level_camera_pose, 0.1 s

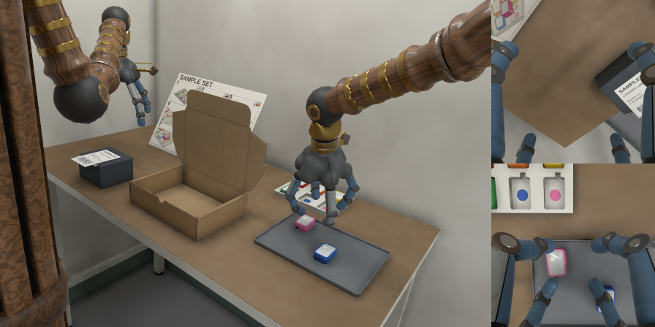R 232 444 827, 17 96 22, 13 20 -97, 77, tips 0 -49 179, 48 0 179, 0 48 179, -49 0 179. L -379 351 1181, 0 100 0, 79 0 -62, 195, tips 0 110 179, 110 0 179, 0 -110 179, -110 0 179. Base. Camera 1319, 3 38 92, 100 -9 0
R558611457517596522513520403077t500500500i500500500m500500500r500500500 L405588545500600500579500438195t500500500i500500500m500500500r500500500 B500500500

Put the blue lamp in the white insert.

R560611445517596521513519403078m500501500
